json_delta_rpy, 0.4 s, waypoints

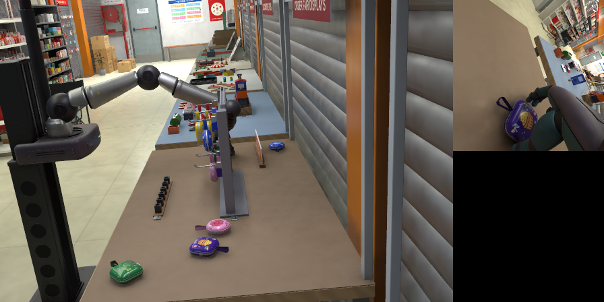R 668 179 26, 20 16 -97, -64 77 -1, 80, tips 15 -1 125, 24 94 126, 6 94 125, -10 40 66, -21 39 59. Base. Camera 702 -1714 617, -1 95 -30, 100 -1 -9

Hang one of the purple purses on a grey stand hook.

{"arm": {"position": {"x": -0.4, "y": -0.8, "z": -6.9}, "rotation": {"roll": 0.0, "pitch": -0.1, "yaw": 0.0}, "grip": 0.53, "thumb": {"thumb_x": 0.8, "thumb_y": 27.7, "thumb_z": -1.2}, "index": {"index_x": -0.9, "index_y": -15.8, "index_z": -0.2}, "middle": {"middle_x": 0.0, "middle_y": -15.8, "middle_z": -1.0}, "ring": {"ring_x": 0.0, "ring_y": 0.0, "ring_z": -3.0}, "little": {"little_x": 0.0, "little_y": 0.0, "little_z": -2.0}}, "base": {"forward": 0.2, "left": 0.1, "turn_left": 0.0}}
